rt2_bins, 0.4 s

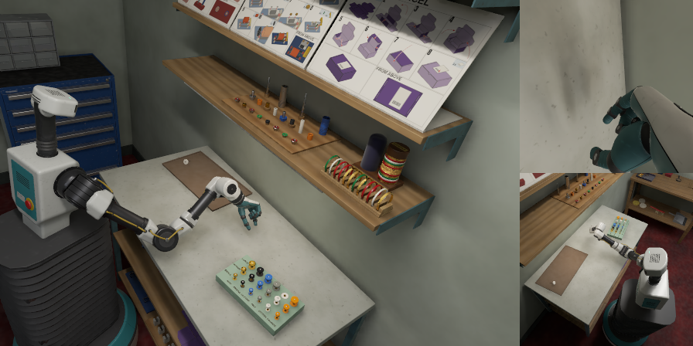R 532 -595 79, -16 -60 -78, 97 3 -22, 23, tips 15 20 124, 15 73 126, 6 43 74, -10 40 66, -21 39 60. Base. Camera -521 -1205 1189, 71 41 -57, 57 -81 13

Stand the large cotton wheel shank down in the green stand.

0 170 203 126 140 125 185 194 128 128 128 128 128 128 128 128 128 128 128 128 128 128 128 128 128 128
